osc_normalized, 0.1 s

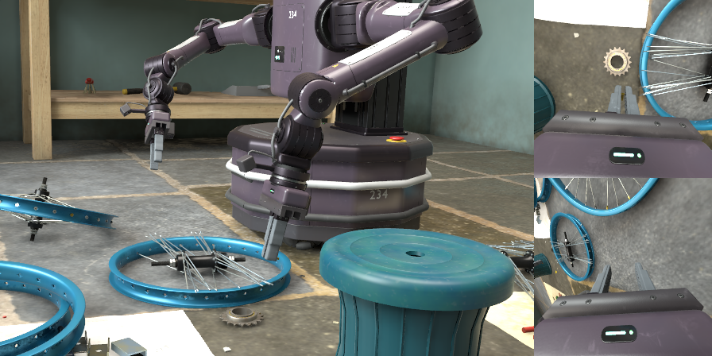R 404 -200 163, 16 52 -84, -3 -85 -53, 42. L 378 480 111, 23 1 -97, -8 -100 -3, 6. Camera 858 1514 456, -41 -90 -18, -91 41 4

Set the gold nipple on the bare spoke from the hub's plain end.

[0.000, 0.000, 0.000, 0.000, 0.000, 0.000, 0.23, 0.055, -0.133, 0.006, 0.032, -0.018, -0.077, 0.93]
